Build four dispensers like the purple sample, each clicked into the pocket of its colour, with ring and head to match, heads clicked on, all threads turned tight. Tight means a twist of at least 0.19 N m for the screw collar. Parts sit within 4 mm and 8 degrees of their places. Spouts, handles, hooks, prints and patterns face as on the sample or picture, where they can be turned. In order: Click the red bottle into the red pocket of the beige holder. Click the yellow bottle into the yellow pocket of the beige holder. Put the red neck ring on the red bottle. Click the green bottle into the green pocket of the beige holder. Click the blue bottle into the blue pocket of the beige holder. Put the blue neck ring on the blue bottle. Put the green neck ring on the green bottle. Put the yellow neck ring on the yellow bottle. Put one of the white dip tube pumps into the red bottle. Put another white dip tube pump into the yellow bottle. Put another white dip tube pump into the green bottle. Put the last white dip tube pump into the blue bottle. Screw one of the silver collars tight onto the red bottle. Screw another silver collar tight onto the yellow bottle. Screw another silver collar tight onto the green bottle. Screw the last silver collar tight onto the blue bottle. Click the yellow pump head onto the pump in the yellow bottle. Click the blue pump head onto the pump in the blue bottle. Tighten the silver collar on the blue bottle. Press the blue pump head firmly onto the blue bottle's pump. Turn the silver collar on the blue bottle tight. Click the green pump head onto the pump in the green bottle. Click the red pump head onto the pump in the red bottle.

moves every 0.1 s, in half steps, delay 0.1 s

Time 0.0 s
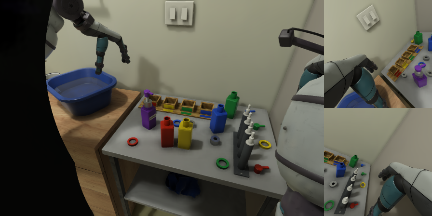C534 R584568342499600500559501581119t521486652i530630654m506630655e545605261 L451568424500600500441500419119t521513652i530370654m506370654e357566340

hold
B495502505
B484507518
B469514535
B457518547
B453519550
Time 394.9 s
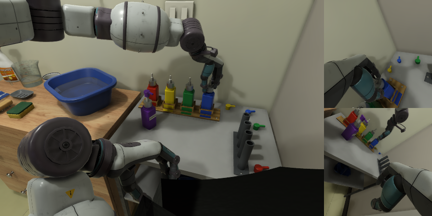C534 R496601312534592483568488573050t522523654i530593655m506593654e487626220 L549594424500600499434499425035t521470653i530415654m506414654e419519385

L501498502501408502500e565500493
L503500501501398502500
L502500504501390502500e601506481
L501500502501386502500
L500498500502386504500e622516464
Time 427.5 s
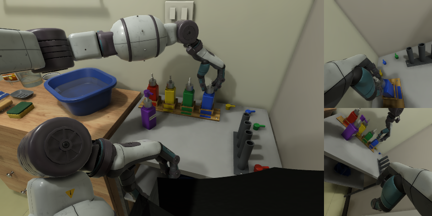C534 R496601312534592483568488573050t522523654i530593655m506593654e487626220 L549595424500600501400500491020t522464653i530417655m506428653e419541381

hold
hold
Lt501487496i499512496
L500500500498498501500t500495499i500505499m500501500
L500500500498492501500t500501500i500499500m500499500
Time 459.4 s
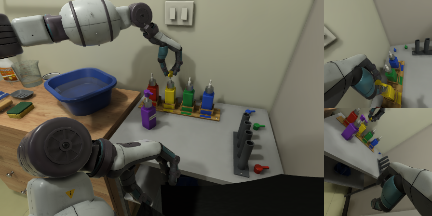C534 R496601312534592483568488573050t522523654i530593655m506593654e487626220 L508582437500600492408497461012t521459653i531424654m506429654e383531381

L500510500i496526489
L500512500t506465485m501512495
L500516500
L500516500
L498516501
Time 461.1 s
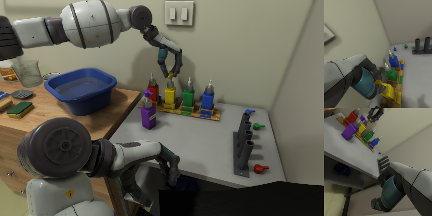C534 R496601312534592483568488573050t522523654i530593655m506593654e487626220 L507584437500600492408497461011t522459653i532424654m506430653e383532381

hold
L500510500
L500514500
L500520500
L499524498
L497528499
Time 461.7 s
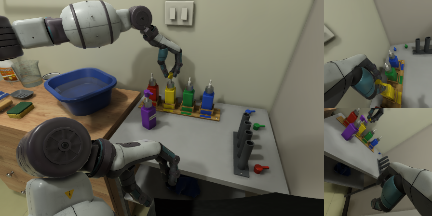C534 R495601312534592483568488573050t522523654i530593655m506593654e487626220 L507584437501600492408497461011t522459653i532424654m506430653e383532380

L498532501498500501500t504463484i497526490m501510495
L498534501
hold
hold
hold
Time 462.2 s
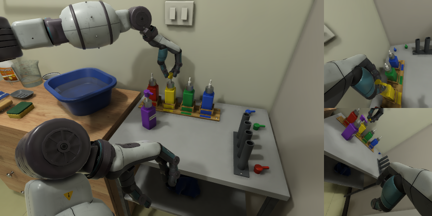C534 R495601312534592483568488573050t522523654i530593655m506593654e487626219 L508584437501600492408498461011t522459653i529423655m506430653e383533380

L498526501
L500520500
L500514500
L499508498
L499506498
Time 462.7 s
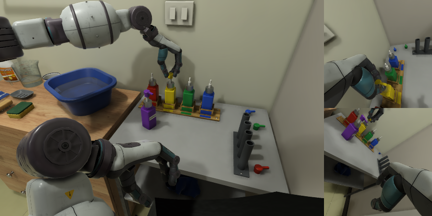C534 R496601312534592483568488573050t522523654i530593655m506593654e487626220 L507584437501600492408497461011t522458653i529423655m506430653e383532380

hold
hold
L500500500500500500500
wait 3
L500504500t503469488i500524491m501509496
L500508500t501487496i500510497m500504498
Lt500501500i499500500m500499500
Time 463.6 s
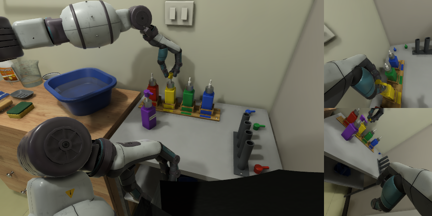C534 R496601312534592483568488573050t522523654i530593655m506593654e487626220 L507584437501600492408498461012t523459653i530423655m506430653e383532380

Li499499500
Li499499500
Lt499500500m500499500
Lt500502500i500499500m500497501
Lt499506500i500495500m500490501
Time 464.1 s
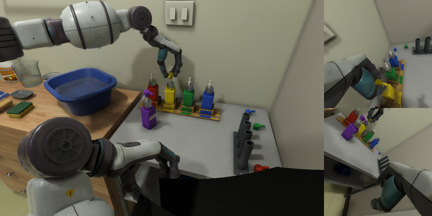C534 R496601312534592483568488573050t522523654i530593655m506593654e487626220 L507585438501600492408497461016t523461653i529420655m506429653e383533380

Lt499509500i500492499m500485501
Lt499506500i501494499m501485500
Li501499499m500494500
Li501502500m500500501
L500498500
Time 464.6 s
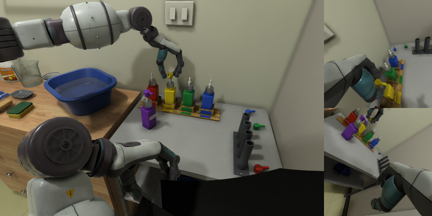C534 R496601312534592483568488573050t522523654i530593655m506593654e487626220 L507585437501600492408497461035t521468653i530414654m506413654e383533380

L500486500m500502500
L502470499500498500500
L510448498498490501500
L525436492497480499500
L557444489497470499500
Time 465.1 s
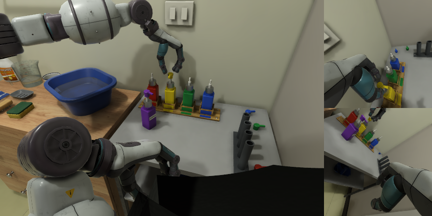C534 R495601312534592483568488573050t522523654i530593655m506593654e487626220 L510575437502600491411497454033t521469653i530415655m506416654e384529381

L582470481497466499500e555480514
L594494480496462497500e567490515
L593506482498460496500e569498509
L584518482498460496500e570508507
L581516484500462496500e571508504
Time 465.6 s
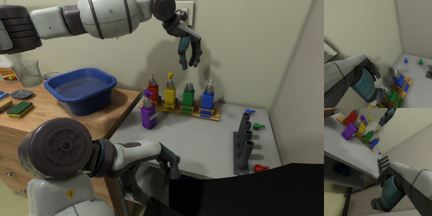C534 R496601312534592483568488573050t522523654i530593655m506593654e487626220 L530572433506599489429497430033t521469653i530415655m506416654e396527384

L576526482498462496500e572514501
L576524482498460496500e574514498
L574524483500460496500e575516495
L572528484500460496500e581518493
L570530484500460496500e583518489
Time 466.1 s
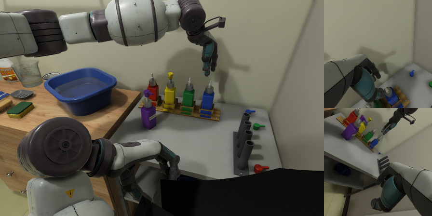C534 R496601312534592483568488573050t522523654i530593655m506593654e487626220 L551578428514599491460498408033t521469653i530415655m506416654e419531384

L572530484500460496500e588518485
L571534482501460497500e591520481
L571536482501462497500e594520478
L569538483501462497500e597520472
L569540483501460497500e600518464
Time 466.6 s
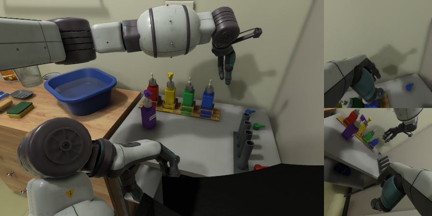C534 R496601312534592483568488573050t522523654i530593655m506593654e487626220 L568585425520598496490498400033t521469653i530415655m506416654e438534380

L571544482503460496500e606518457
L573550481503460496500e608520449
L573560481503460496500e615522439
L570570480503460496500e619510433
L560578482504464498500e611504430
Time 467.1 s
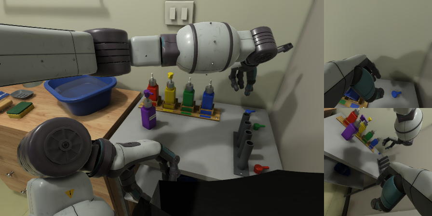C534 R496601312535592483568488573050t522523654i530593655m506593654e487626220 L586598421523597505526498403033t521469653i530415655m506416654e465539368

L546578489504468498500e600510426
L527570492502476499500
L512552497502484499500
L502532499
L498518501
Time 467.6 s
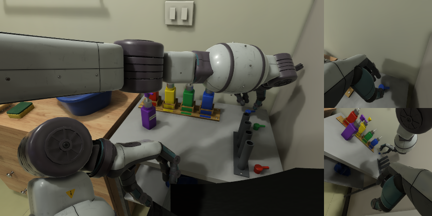C534 R496601312534592483568488573050t522523654i530593655m506593654e487626220 L595614419523597511547499411033t521469653i530415655m506416654e487542352

hold
hold
hold
L500510500500498500500
L503516501
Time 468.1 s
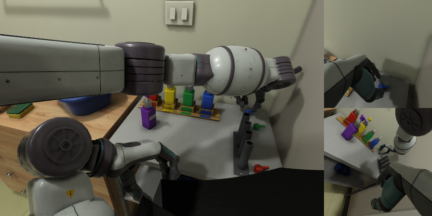C534 R496601312534592483568488573050t522523654i530593655m506593654e487626220 L595615419523597512547500411033t521469653i530415655m506416654e487543351

L504520503
L504520503
L503524501
L500524500
L500520500
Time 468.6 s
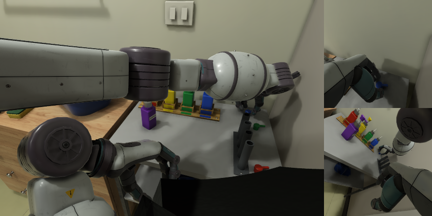C534 R496601312534592483568488573050t522523654i530593655m506593654e487626220 L595620420523597512547500412033t521469653i530415655m506416654e490545347

L500512500
hold
L500502500
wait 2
Li500502500m500501500
Lt500496500i500505500m500504500
L500500500i500505500
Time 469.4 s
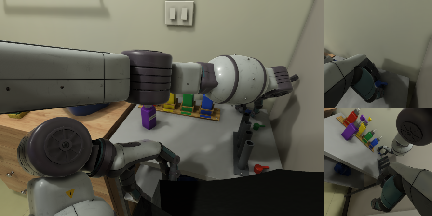C534 R496601312534592483568488573050t522523654i530593655m506593654e487626220 L595623420523597512547500412030t521468653i530417655m506417654e491546346

Li500505500m500504500
Lt500497500i500505500m500504500
Lt500497500i500505500m500504500
Lt500497500i500506500m500504500
Lt500501500i500501499m500504500
